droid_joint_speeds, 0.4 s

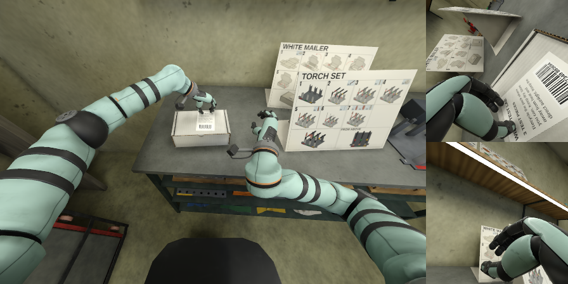R joints 42 38 -51 137 3 -126 143, 485 -143 182, 88 9 -47, 43 -58 69, 20, tips 13 23 104, 18 55 105, 4 55 105. L joints 84 33 -62 59 115 -63 -31, 646 28 90, 21 -2 -98, -20 98 -6, 26, tips 15 -20 105, 18 -59 105, 4 -58 105. Torso joints 231. Base. Head 0 43. Camera 144 0 490, 63 0 -78, 0 -100 0

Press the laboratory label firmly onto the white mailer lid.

[0.00, 0.00, 0.00, 0.00, 0.00, 0.00, 0.00, 0.76, 0.000, 0.000, 0.000, 0.000, 0.000, 0.000, 0.000, 0.000, 0.000, 0.01, 0.00, 0.00, 0.00, 0.00, 0.00, 0.00, 0.68, -0.008, -0.002, -0.001, 0.000, 0.000, 0.000, 0.000, 0.000, 0.000, 0.000, 0.000, 0.000, 0.000, 0.00, 0.00]
